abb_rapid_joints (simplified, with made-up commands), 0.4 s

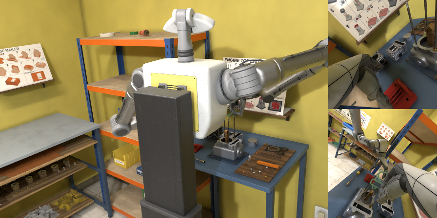R joints 92 57 -115 130 34 -5 45, 461 -9 259, -2 22 -98, 6 97 22, 0, tips 19 44 122, 20 57 124, 7 48 72, -10 45 64. L joints 1 44 -29 135 17 -76 38, 474 262 119, 0 0 -100, -98 21 0, 104, tips 9 10 133, 25 -112 135, 6 -113 135, -11 -113 131. Torso joints 881. Base. Camera -943 -703 817, 73 61 -31, 62 -78 -8
T_ROB_R: MoveAbsJ [91.7,57.5,-115.3,130.2,33.6,-5.5,45.4], v10, fine, tool0;
T_ROB_R: g_MoveTo 0.0;
T_ROB_R: Set_thumb [18.6,44.2,122.4];
T_ROB_R: Set_index [19.6,56.7,123.8];
T_ROB_R: Set_middle [7.3,47.6,71.7];
T_ROB_R: Set_ring [-10.5,45.0,63.7];
T_ROB_L: MoveAbsJ [1.0,43.8,-29.4,134.6,16.7,-76.4,38.0], v10, fine, tool0;
T_ROB_L: g_MoveTo 103.7;
T_ROB_L: Set_thumb [8.8,10.0,133.1];
T_ROB_L: Set_index [24.9,-112.4,134.9];
T_ROB_L: Set_middle [6.5,-112.7,135.3];
T_ROB_L: Set_ring [-11.4,-113.2,131.3];
Set_torso [881.2];
Set_base [0.0,0.0,0.0];

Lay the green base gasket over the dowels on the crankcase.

T_ROB_R: MoveAbsJ [95.0,56.0,-118.8,129.0,35.7,-2.2,45.3], v40, fine, tool0;
T_ROB_R: Set_thumb [18.5,47.8,120.7];
T_ROB_R: Set_index [20.1,52.9,121.5];
T_ROB_R: Set_middle [7.2,47.5,72.2];
T_ROB_R: Set_ring [-10.4,44.3,64.3];
T_ROB_L: MoveAbsJ [1.0,43.9,-29.4,134.6,16.7,-76.4,38.0], v10, fine, tool0;
T_ROB_L: Set_thumb [8.8,9.9,133.1];
T_ROB_L: Set_index [24.9,-112.5,134.8];
T_ROB_L: Set_middle [6.5,-112.5,135.3];
